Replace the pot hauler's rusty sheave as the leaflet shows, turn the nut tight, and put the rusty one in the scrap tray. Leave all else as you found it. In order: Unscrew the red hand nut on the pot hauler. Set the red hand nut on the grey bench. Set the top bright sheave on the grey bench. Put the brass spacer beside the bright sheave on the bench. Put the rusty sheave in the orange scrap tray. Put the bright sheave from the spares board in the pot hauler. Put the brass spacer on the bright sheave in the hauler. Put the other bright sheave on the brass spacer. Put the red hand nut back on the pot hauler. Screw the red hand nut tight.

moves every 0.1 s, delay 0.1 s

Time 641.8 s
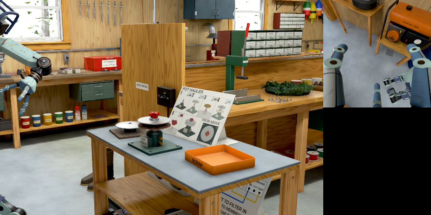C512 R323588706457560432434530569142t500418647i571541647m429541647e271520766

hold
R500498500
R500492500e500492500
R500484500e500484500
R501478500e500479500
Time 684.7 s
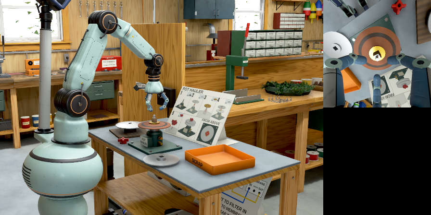C512 R489607741500600501542499591051t500466635i529517635m471517635e435498691

R499530500500501500500
R499529500
R500522500
R500516500
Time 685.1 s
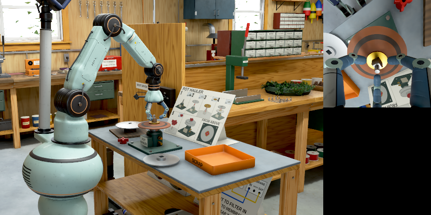C512 R489619742500600500543500590052t500466635i529517635m471517635e440501695

R500513500
R500509500
hold
hold
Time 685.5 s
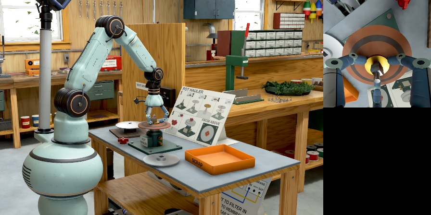C512 R489623742500600501543499590053t500466635i529517635m470517635e442503697

Rt500503498i499499499m502499499
Rt500505497i495497498m505497498
Rt500505498i494496498m506496498
R500498500
R500493500
R500488500i496498499
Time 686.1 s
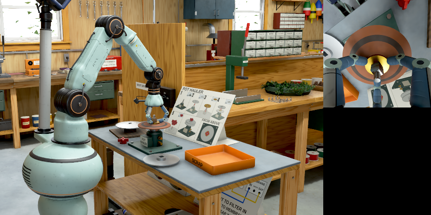C512 R489623742500600501543499590048t500468633i527516634m472517634e442503697

R500482500
R500474500
R500468500
R500473500
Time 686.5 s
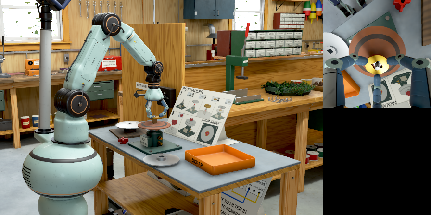C512 R489614742500600501543499590048t500468634i527516634m472516634e439500694

R500482500
R500491500
hold
hold
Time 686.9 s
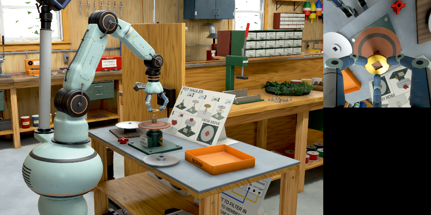C512 R489607741500600501543499590048t500468634i527516634m472516634e435498691

hold
R501500494
R502500486
R504500472
R506500459
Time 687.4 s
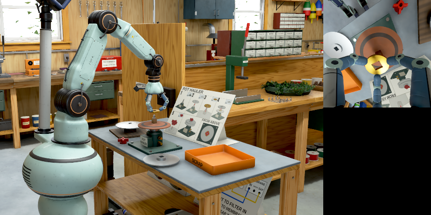C512 R489607739500600501543499590048t500468634i527516634m472516634e435497690

R507500450
R507500447
R507501447
R507503447
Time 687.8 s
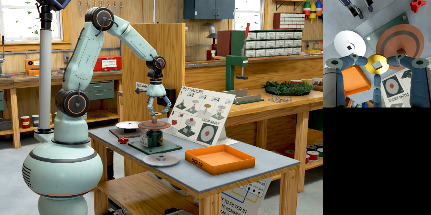C512 R493607719500600501543499590048t500468634i527516634m472516634e432494681

R507510448
R507519451
R506530458
R505539467
